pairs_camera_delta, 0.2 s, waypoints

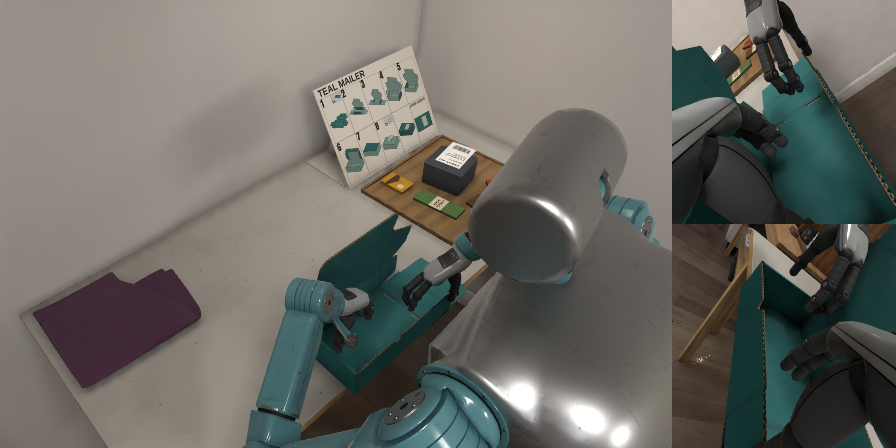R 210 169 1189, -11 76 64, -95 12 -30, 84, tips 15 -3 124, 21 96 125, 4 96 125. L 34 214 1093, 2 73 69, -58 57 -59, 84, tips 15 3 124, 21 -96 125, 4 -96 125. Base. Camera 1818, 0 -74 -67

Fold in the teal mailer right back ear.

R: position x=+54 y=-106 z=+17 rotation rx=-0.3 ry=-4.0 rz=-2.8 grip=-1 thumb thumb_x=+0 thumb_y=+0 thumb_z=+0 middle middle_x=+0 middle_y=+0 middle_z=+0 | L: position x=+16 y=-7 z=+10 rotation rx=+0.2 ry=-0.1 rz=+0.0 thumb thumb_x=+0 thumb_y=+0 thumb_z=+0 index index_x=+0 index_y=+0 index_z=+0 middle middle_x=+0 middle_y=+0 middle_z=+0 | base forward=+0 left=+0 turn_left=+0.0
